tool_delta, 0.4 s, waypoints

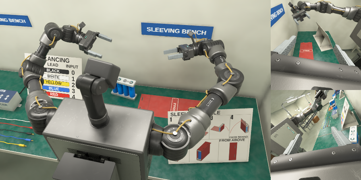R 129 750 982, -98 5 -17, -14 35 93, 87. L -198 699 998, 91 24 -33, -37 17 -91, 110. Base. Camera 1185, -4 71 70, 100 6 0

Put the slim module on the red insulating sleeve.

R434602601476459495500 L500500500 B500500500
